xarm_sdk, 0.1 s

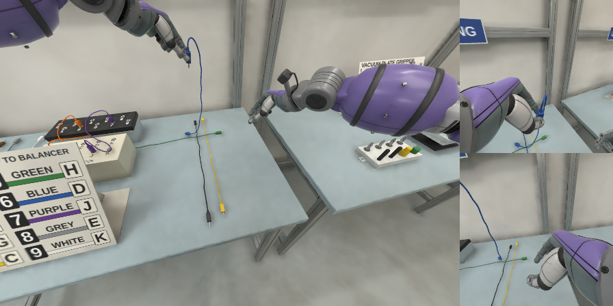R 598 -72 222, 6 64 -77, 100 -9 0, 16, tips 15 25 124, 15 68 125, 6 44 74, -10 40 66. L 631 119 390, 19 -54 -82, -98 -13 -14, 2, tips 16 -34 124, 16 -57 125, 6 -45 63, -10 -43 56. Base. Head 0 46. Camera 148 0 510, 70 0 -72, 0 -100 0
right.set_servo_cartesian([597.6, -72.5, 221.9, -179.9, -39.8, 84.5])
right.set_gripper_position(140)
right.move_thumb(15.2, 25.2, 124.4)
right.move_index(15.3, 68.3, 125.2)
right.move_middle(6.4, 43.8, 74.5)
right.move_ring(-9.8, 40.4, 66.2)
left.set_servo_cartesian([630.8, 118.6, 389.7, -170.2, -33.5, -87.8])
left.set_gripper_position(17)
left.move_thumb(15.7, -34.4, 123.5)
left.move_index(15.9, -57.0, 125.3)
left.move_middle(6.3, -45.5, 62.8)
left.move_ring(-9.9, -42.6, 55.9)
base.move(0.0, 0.0, 0.0)
head.move(0.0, 45.8)

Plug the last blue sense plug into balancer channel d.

right.set_servo_cartesian([606.3, -60.3, 212.0, -179.9, -40.3, 86.0])
right.set_gripper_position(142)
right.move_thumb(15.5, 25.8, 124.4)
right.move_index(15.2, 68.5, 125.2)
right.move_middle(6.4, 43.0, 74.0)
right.move_ring(-9.8, 40.3, 65.5)
left.set_servo_cartesian([651.3, 113.4, 414.6, -162.1, -36.6, -98.5])
left.set_gripper_position(0)
left.move_thumb(17.2, -47.0, 119.2)
left.move_index(18.0, -44.1, 120.7)
left.move_ring(-9.9, -42.7, 55.8)
base.move(0.1, 0.2, 0.0)
